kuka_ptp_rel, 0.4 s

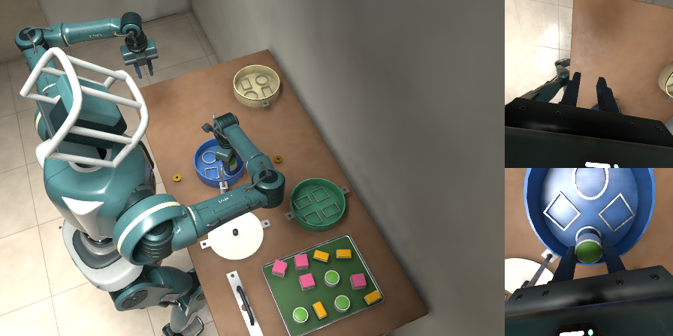R joints 82 12 -102 90 -98 77 -41, 424 9 72, 0 0 -100, 86 51 0, 43. L joints 115 84 -110 116 -86 93 -79, 364 398 227, 0 0 -100, 94 -34 0, 28. Torso joints 408. Base. Camera -53 -742 1435, 32 42 -85, 78 -62 -1

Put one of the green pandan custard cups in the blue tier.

R: PTP_REL {A1 -1.47, A2 -0.50, A3 -0.91, A4 -1.28, A5 -1.20, A6 -1.30, A7 -0.28}
R: GRIP(41.2)
